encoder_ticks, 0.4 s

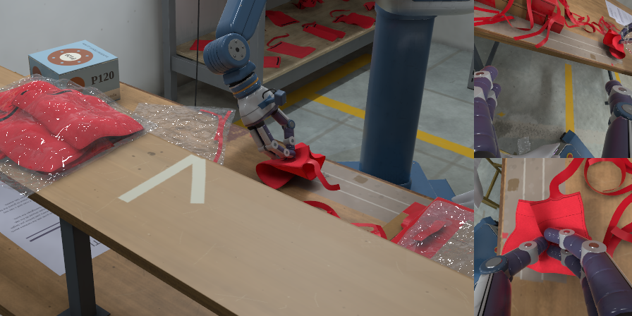R joints 115 40 55 21 -62 -4, 630 -445 817, 24 51 -83, 75 -64 -17, 0, tips 0 -14 144, 12 -2 145, -12 -1 145. L joints 135 -5 101 99 -45 -25, 642 37 911, 43 -70 -57, -66 -68 33, 126, tips 0 75 145, 12 -74 147, -12 -74 147. Torso joints 635. Camera 2009 -676 1598, -87 8 -49, 9 100 2
3358,2501,2676,2286,1341,1999,0,0,-14,144,12,-2,145,-12,-1,145,3582,1991,3197,3175,1533,1763,126,0,75,145,12,-74,147,-12,-74,147,635

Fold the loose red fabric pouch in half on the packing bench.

3321,2451,2608,2258,1298,2073,0,0,-8,141,12,-8,142,-12,-5,143,3580,1993,3195,3173,1533,1764,126,0,75,145,12,-74,147,-12,-74,147,635
